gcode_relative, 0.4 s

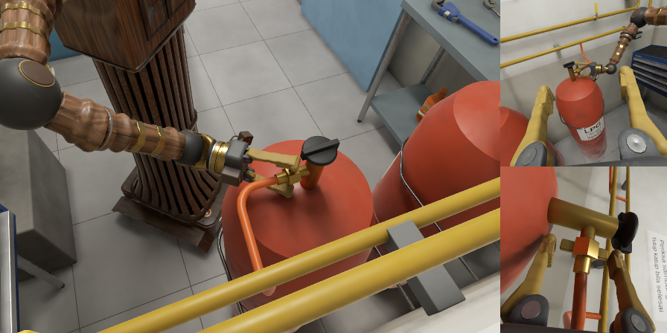R 599 -323 1190, 100 9 2, -2 3 100, 80. L 381 83 1389, 34 -94 -7, -93 -35 7, 100. Camera 653 -667 1756, -19 50 -84, 92 40 3

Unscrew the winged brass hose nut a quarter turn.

T1 G91 G1 X-25.1 Y-2.2 Z0.5
